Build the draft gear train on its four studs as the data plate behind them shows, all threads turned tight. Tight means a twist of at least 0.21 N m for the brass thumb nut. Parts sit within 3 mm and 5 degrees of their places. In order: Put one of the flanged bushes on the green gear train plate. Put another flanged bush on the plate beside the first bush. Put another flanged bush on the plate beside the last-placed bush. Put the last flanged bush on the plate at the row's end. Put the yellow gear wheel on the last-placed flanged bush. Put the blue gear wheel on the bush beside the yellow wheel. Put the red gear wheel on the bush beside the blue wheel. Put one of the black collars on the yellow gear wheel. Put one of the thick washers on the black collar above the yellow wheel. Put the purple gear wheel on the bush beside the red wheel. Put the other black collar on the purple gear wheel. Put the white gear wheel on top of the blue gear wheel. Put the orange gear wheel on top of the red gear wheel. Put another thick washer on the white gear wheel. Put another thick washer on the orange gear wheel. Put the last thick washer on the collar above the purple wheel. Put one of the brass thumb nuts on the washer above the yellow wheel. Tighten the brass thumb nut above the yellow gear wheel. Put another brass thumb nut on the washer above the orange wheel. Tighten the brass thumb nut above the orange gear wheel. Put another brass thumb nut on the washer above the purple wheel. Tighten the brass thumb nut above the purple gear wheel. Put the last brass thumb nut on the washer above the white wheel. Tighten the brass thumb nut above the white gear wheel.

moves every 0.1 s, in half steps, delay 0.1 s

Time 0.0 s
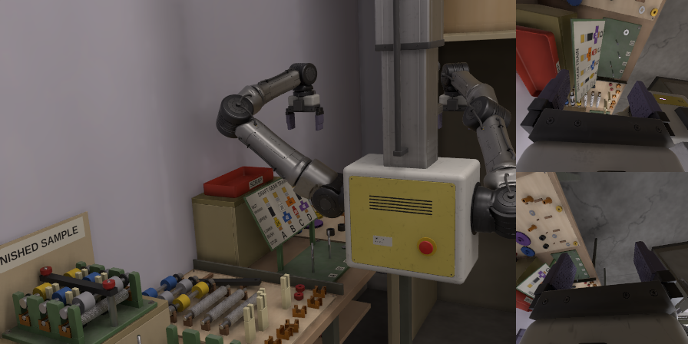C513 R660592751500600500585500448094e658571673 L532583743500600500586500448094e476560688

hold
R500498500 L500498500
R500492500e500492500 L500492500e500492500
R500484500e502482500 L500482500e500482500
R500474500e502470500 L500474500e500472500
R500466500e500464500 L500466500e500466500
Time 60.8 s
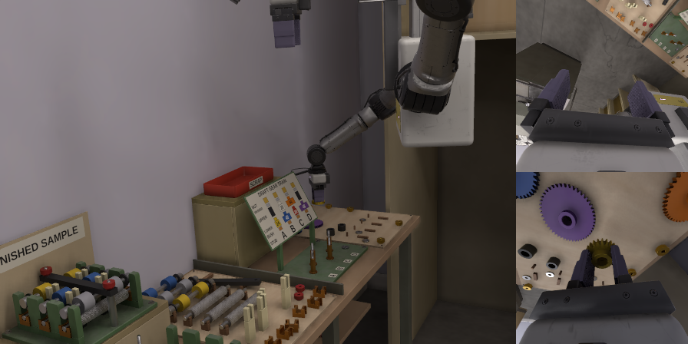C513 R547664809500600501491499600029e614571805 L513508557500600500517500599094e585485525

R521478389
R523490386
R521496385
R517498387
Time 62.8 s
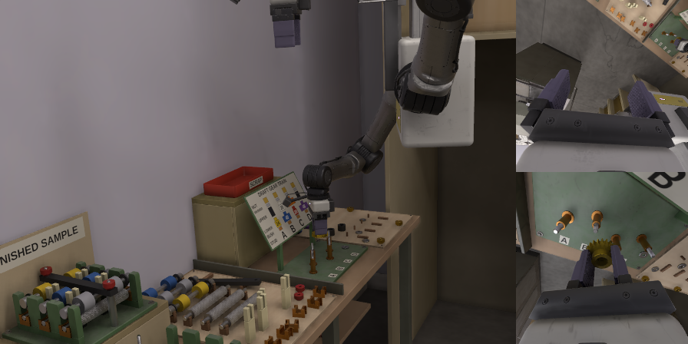C513 R534660695500600500491500600029e582616762 L513508557500600500517500599094e585485525

R461510417
R474516444
R487518470
R497514492
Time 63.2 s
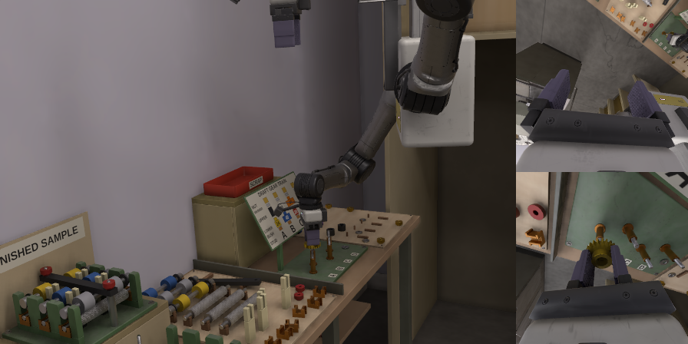C513 R529663682500600500491500600029e575619749 L513508557500600500517500599094e585485525

hold
hold
hold
R500518500
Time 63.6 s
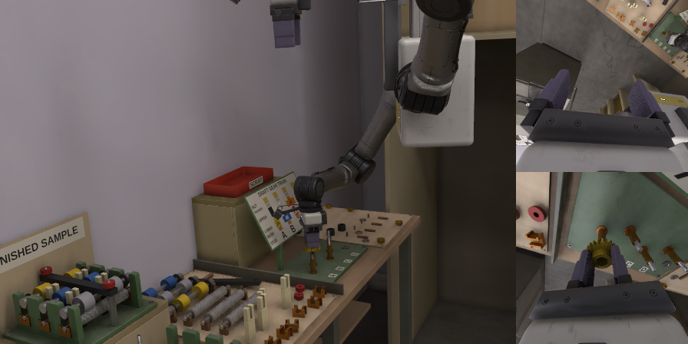C513 R529664683500600500491500600029e576619749 L513508557500600500517500599094e585485525

R500538500
R500542500
R500532500
R498532500
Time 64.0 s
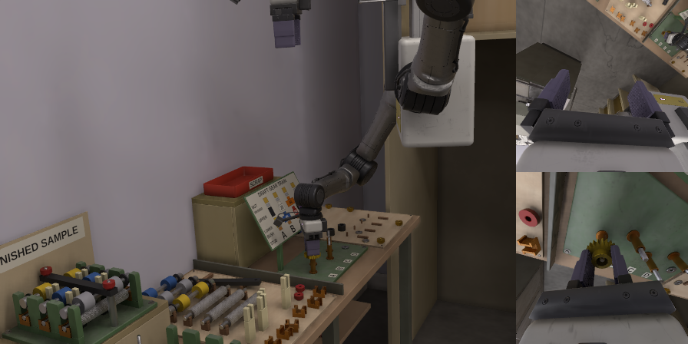C513 R529671683500600500491500600029e577620748 L513508557500600500517500599094e585485525

R500540500
R500542498
R500538500
R498530500
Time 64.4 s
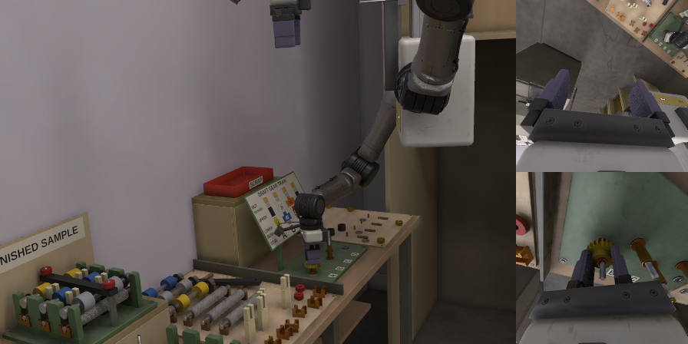C513 R528679682500600500491500600029e578622746 L513508557500600500517500599094e585485525

R500524500500500500513
R500512500
R500504500
hold
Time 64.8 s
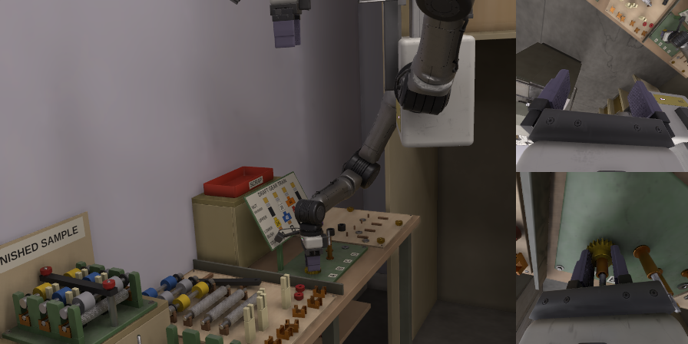C513 R528682683500600500491500600030e579622745 L513508557500600500517500599094e585485525

hold
hold
hold
hold
R500476500
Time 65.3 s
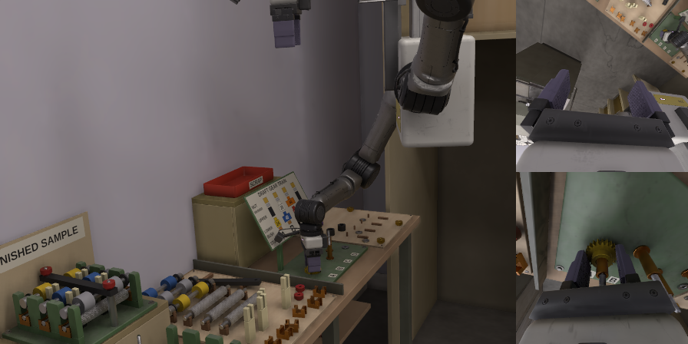C513 R528682683500600500491500600042e579622745 L513508557500600500517500599094e585485525

R500450502e491490518
R503430508e488486526
R509424517
R529436540500494500500
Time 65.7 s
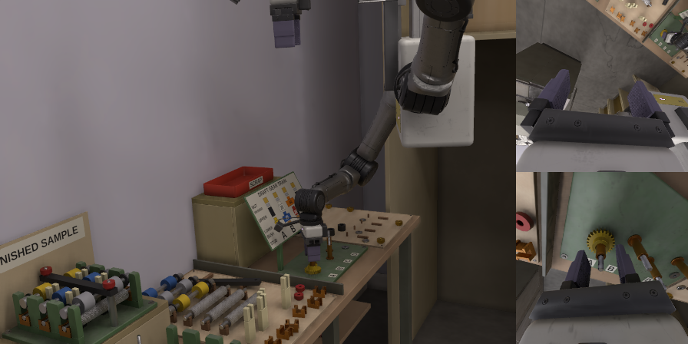C513 R529670684500600500491500600042e577620750 L513508557500600500517500599094e585485525

R548458569500490500500
R564478590500486500500
R567490596500486500500
R567496596500486500500
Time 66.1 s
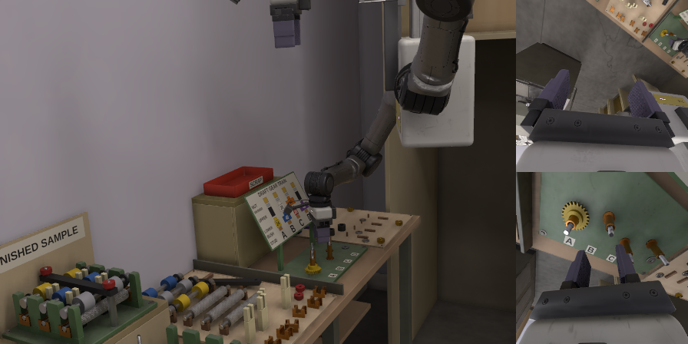C513 R541664700499600500482500598042e587615767 L513508557500600500517500598094e585485525

R567498594500486498500
R569498596502486498500
R567498596502486500500e563430584
R567498596500486500500
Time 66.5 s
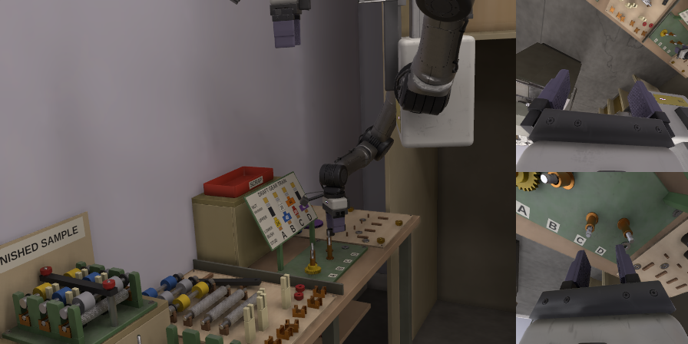C513 R555663719500600500473500596042e601603785 L513508557500600500517500598094e585485525

R565496596500486500500
R563496597500484500500
R556496600500484500500
R539496607500482498500
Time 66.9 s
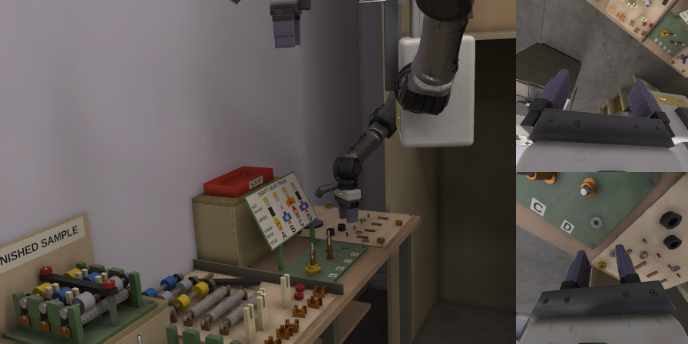C513 R567662739500600500462500593042e614585799 L513508557500600500517500599094e585485525

R520496612500480498500
R487496610500478500500
R459496603500478500500
R430496587500480500500
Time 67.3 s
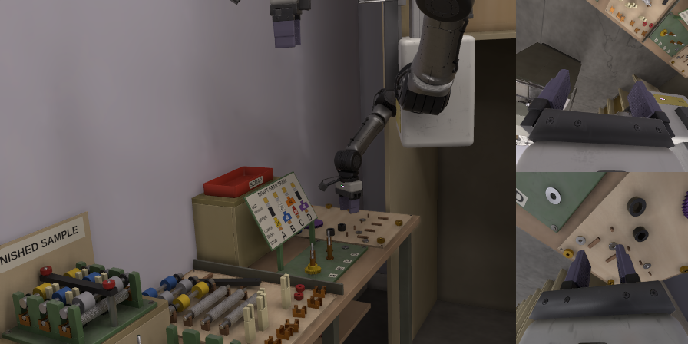C513 R566661762500600500449501586042e618569805 L513508557500600500517500599094e585485525

R413496574500482500500
R400496558500484500500
R397498548502484500500
R392498543502484502500
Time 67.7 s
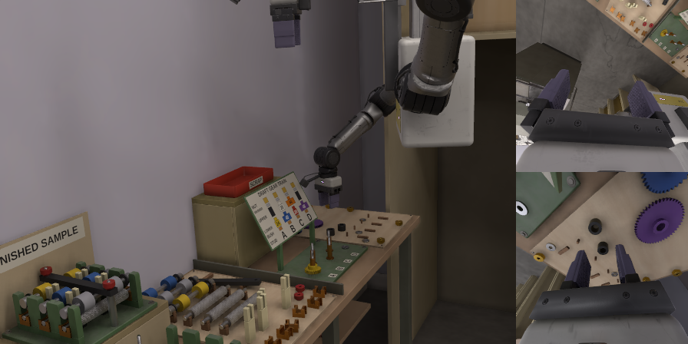C513 R547661775501600500439501579042e610573804 L513508557500600500517500599094e585485525

R391500541500486502500
R397510538500486500500
R407526535500486500500e430538472
R428550527502488500500
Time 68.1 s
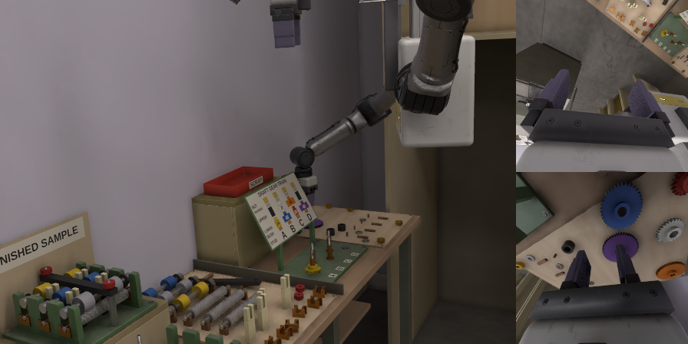C513 R526663783500600499431501572042e597581799 L513508557500600500517500599094e585485525

R449564519
R475564508
R490552504
R500534502
